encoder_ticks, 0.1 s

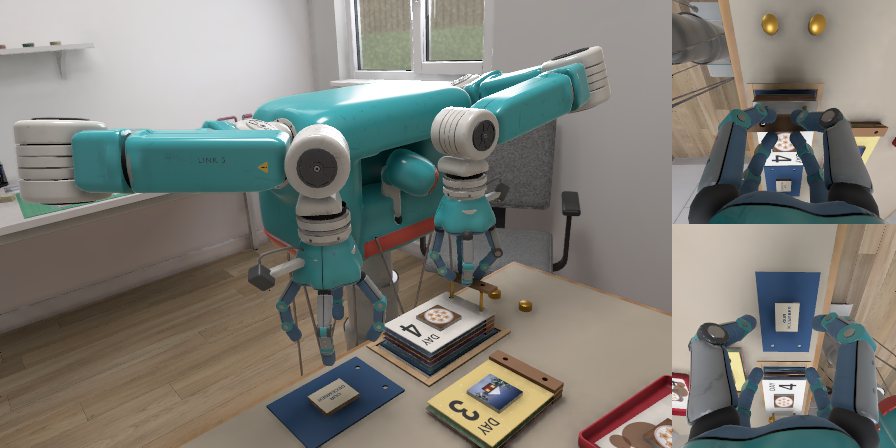R joints 73 93 -62 127 102 -86 -84, 353 -360 972, 0 -1 -100, -72 70 0, 80, tips 0 -47 123, 46 0 123, 0 46 123, -46 0 123. L joints 108 10 -80 85 -78 82 141, 346 -106 954, 2 0 -100, 71 71 2, 25, tips 0 19 122, 20 0 123, 0 -19 123, -18 0 122. Torso joints 402. Base. Camera 780 -653 1308, -76 55 -36, 61 79 -8
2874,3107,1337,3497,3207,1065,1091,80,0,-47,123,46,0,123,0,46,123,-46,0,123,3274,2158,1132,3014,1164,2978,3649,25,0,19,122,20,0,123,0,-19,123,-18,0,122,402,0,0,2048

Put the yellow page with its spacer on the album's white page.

2874,3107,1337,3497,3207,1065,1091,80,0,-47,123,47,0,123,0,47,123,-46,0,123,3272,2161,1131,3021,1162,2976,3653,10,0,13,119,8,0,117,0,-7,117,-9,0,118,402,0,0,2048
